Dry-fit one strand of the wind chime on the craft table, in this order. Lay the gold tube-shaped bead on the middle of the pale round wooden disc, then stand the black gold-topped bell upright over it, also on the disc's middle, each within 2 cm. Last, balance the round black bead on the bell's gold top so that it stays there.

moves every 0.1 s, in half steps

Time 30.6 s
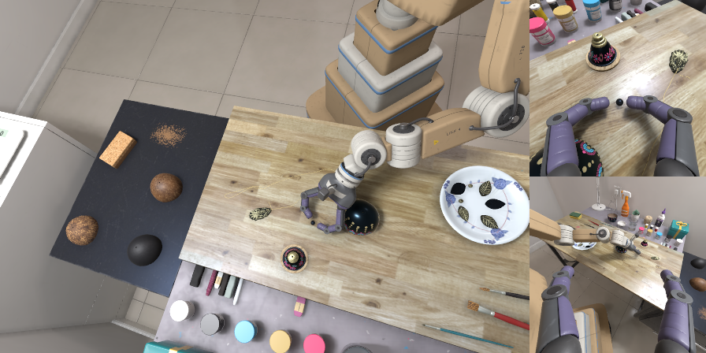C567 R510620403517552416402498478126t500426646i500574647e459600492 L495707296445566449433500574022t500520630i500481631e593666343

L501512502
L501506502
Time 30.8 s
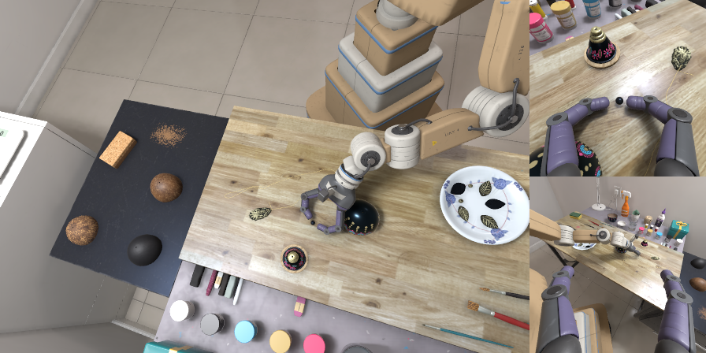C567 R510620403517552416402498478126t500426646i500574647e459600492 L494708296445567450433500574022t500520630i500481631e592666343

L501502502
hold
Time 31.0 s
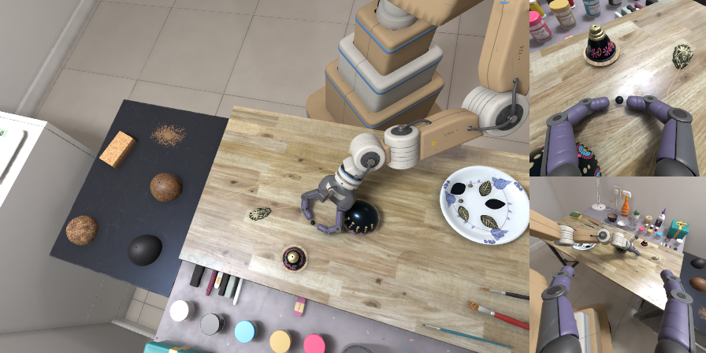C567 R510620403517552416402498478126t500426646i500574647e459600492 L494709296445567450433500574022t500520630i500481631e592667343

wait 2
Lt500495500i500505500
hold
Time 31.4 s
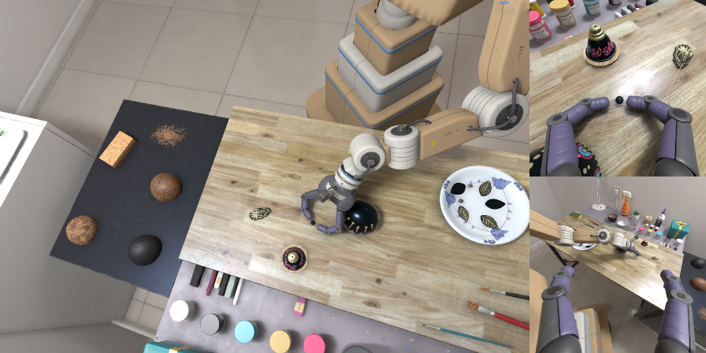C567 R510620403517552416402498478126t500426646i500574647e459600492 L494709296445567450433500574021t500519630i500482631e592667343

Li500505500
Lt500497500i500505500
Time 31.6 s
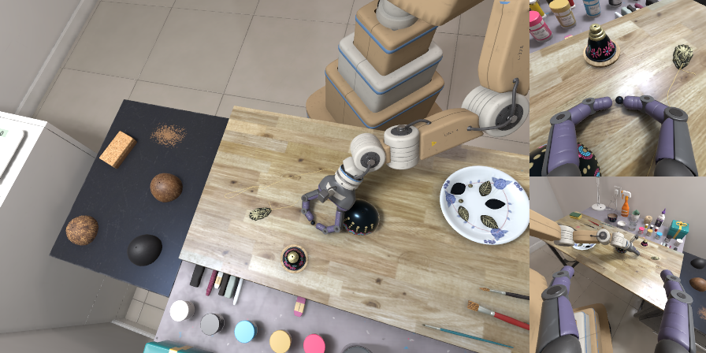C567 R510620403517552416402498478126t500426646i500574647e459600492 L494709296445567450433500574013t500515630i500486631e592667343

Li500505500
Lt500497500i500505500
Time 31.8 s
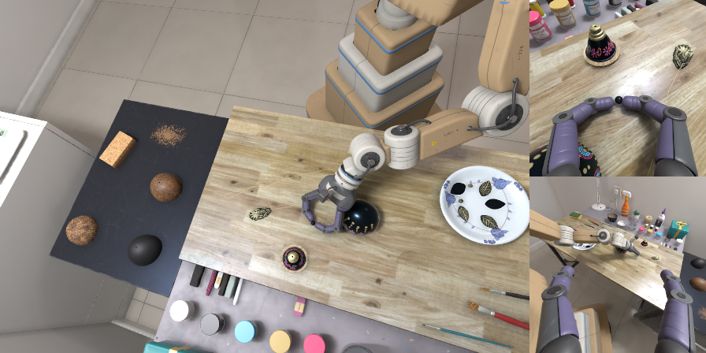C567 R510620403517552416402498478126t500426646i500574647e459600492 L494709295445567450433500574009t500514630i500488631e592667343

Lt500497500i500505500
Lt500496500i500505500
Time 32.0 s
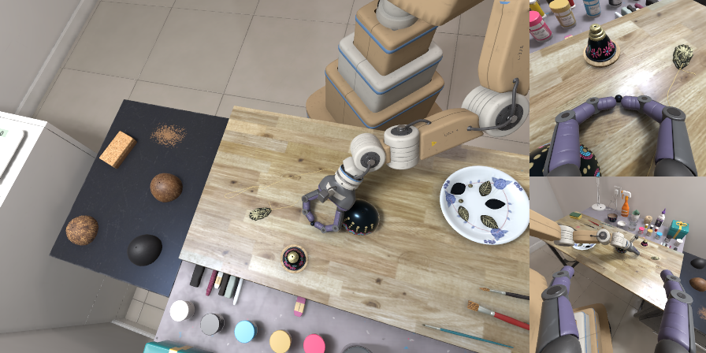C567 R510620403517552416402498478126t500426646i500574647e459600492 L494709295445567450433500574006t500513630i500490631e592667343

L502498504t500500499i500502498
Lt500498498i500505496
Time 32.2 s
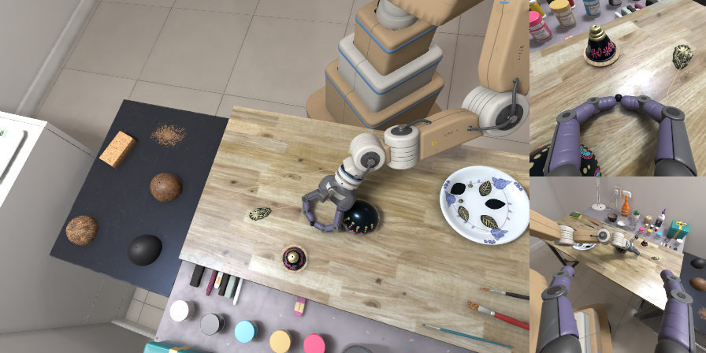C567 R510620403517552416402498478126t500426646i500574647e459600492 L494709296445567449433500574005t500512631i500490632e592667343

Li500506495
Lt500496498i500506497
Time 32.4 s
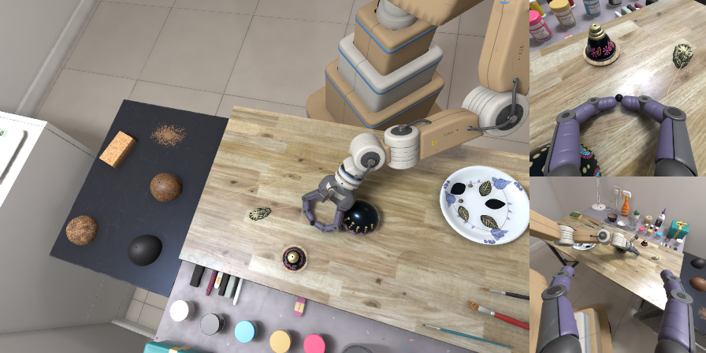C567 R510620403517552416402498478126t500426646i500574647e459600492 L495709296445567450433500574006t500513630i500491631e592667343

L501496502
hold
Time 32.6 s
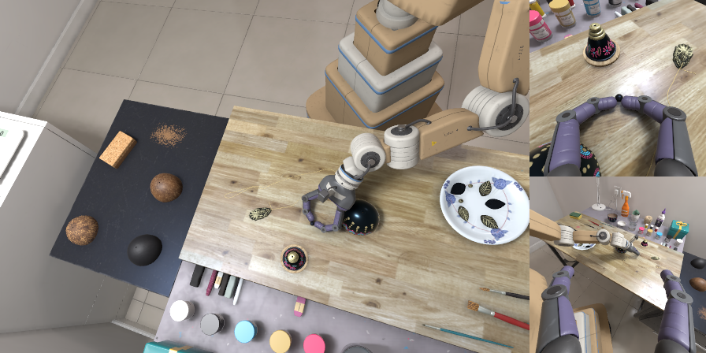C567 R510620403517552416402498478126t500426646i500574647e459600492 L495709296445567450433500574006t500513630i500491631e592667343

hold
L501488502e497494493
